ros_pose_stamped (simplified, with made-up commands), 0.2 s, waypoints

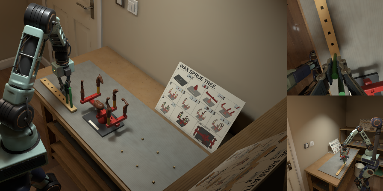R 334 317 114, 1 0 -100, 99 16 1, 12. Base. Camera -68 -945 1164, 45 63 -63, 85 -53 8
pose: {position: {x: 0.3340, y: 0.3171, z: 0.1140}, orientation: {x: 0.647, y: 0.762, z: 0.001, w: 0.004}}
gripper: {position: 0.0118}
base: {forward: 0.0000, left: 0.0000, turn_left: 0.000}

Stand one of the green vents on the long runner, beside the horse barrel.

pose: {position: {x: 0.3340, y: 0.3171, z: 0.1280}, orientation: {x: 0.647, y: 0.763, z: 0.001, w: 0.005}}
gripper: {position: 0.0004}
base: {forward: 0.0000, left: 0.0003, turn_left: 0.000}
